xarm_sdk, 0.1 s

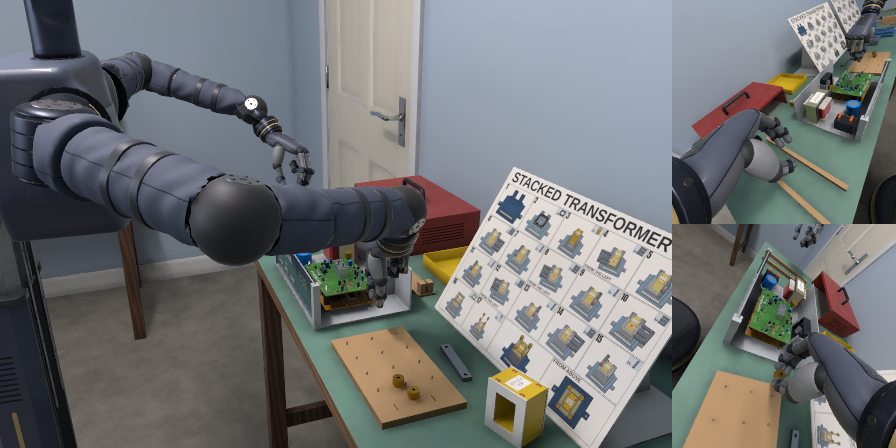R 529 -200 899, 0 0 -100, 16 99 0, 9, tips 16 34 124, 24 59 125, 6 56 125, -10 41 57, -21 41 51. L 467 298 953, -8 -39 -92, -86 49 -14, 22, tips 14 -28 124, 24 -65 125, 6 -65 125, -10 -41 66, -22 -39 60. Base. Camera 244 -1076 1397, 22 90 -37, 97 -24 -2
right.set_servo_cartesian([529.1, -199.6, 899.3, -180.0, 0.0, 170.9])
right.set_gripper_position(79)
right.move_thumb(16.5, 33.8, 124.0)
right.move_index(23.8, 59.0, 125.2)
right.move_middle(6.0, 56.5, 125.1)
right.move_ring(-9.7, 41.3, 57.1)
right.move_little(-21.5, 40.7, 51.5)
left.set_servo_cartesian([467.2, 298.2, 952.8, -171.5, -21.9, -123.1])
left.set_gripper_position(196)
left.move_thumb(14.5, -27.8, 124.4)
left.move_index(23.8, -64.9, 125.1)
left.move_middle(5.8, -65.0, 125.0)
left.move_ring(-10.2, -40.7, 66.3)
left.move_little(-21.8, -39.4, 59.7)
base.move(0.0, 0.0, 0.0)

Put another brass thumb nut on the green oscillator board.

right.set_servo_cartesian([534.7, -169.6, 903.7, -180.0, 0.0, 185.7])
right.set_gripper_position(0)
right.move_thumb(16.3, 46.8, 119.5)
right.move_index(22.5, 52.4, 123.0)
right.move_middle(5.7, 50.0, 122.1)
right.move_ring(-9.8, 41.8, 56.7)
right.move_little(-21.1, 40.8, 51.3)
left.set_servo_cartesian([467.3, 298.3, 952.7, -171.5, -21.9, -123.2])
left.set_gripper_position(192)
left.move_thumb(14.6, -28.0, 124.4)
left.move_index(23.9, -64.6, 125.1)
left.move_little(-21.7, -39.5, 59.5)
